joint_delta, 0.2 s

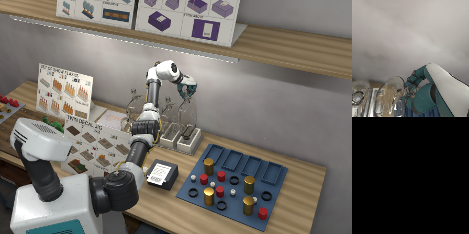R joints 74 21 35 -20 -82 44, 638 -533 330, 0 0 -100, 43 -90 0, 17, tips 15 29 124, 24 62 125, 6 60 125, -10 42 56, -22 42 51. Torso joints 384. Base. Camera -670 -276 1328, 75 -11 -65, -21 -97 -8

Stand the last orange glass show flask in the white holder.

R484500502501508510485t503525491i497486495m499489494r499501500l501499500 B500500500
